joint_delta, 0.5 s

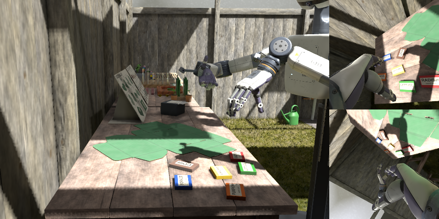R joints 61 54 -65 106 -35 29 -72, 564 -61 318, 21 82 53, 16 50 -85, 96, tips 15 -12 123, 21 106 124, 4 106 125, -13 107 122, -28 104 102. L joints 59 53 -45 113 52 -89 45, 569 259 213, 0 0 -100, -100 0 0, 96, tips 15 12 123, 21 -106 124, 4 -106 125, -13 -107 122, -28 -104 102. Torso joints 660. Base. Camera 1119 1120 428, -29 -93 -21, -95 30 0

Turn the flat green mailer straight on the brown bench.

R489466456491862208866500t500500500 B500500500
